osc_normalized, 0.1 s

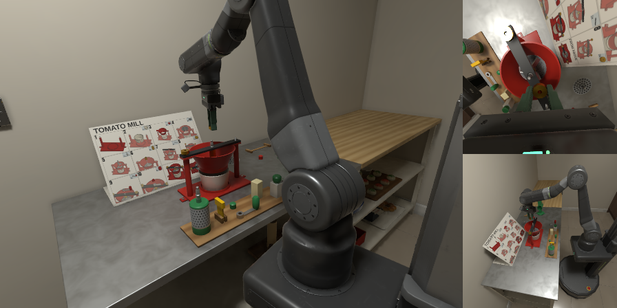R 563 -172 247, 0 0 -100, 87 -48 0, 28. Base. Camera -106 421 475, 65 -67 -36, -73 -69 -4

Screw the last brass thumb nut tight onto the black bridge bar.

[-0.053, -0.131, -0.005, -0.003, 0.001, 0.098, 1.00, 0.000, 0.000, 0.000]
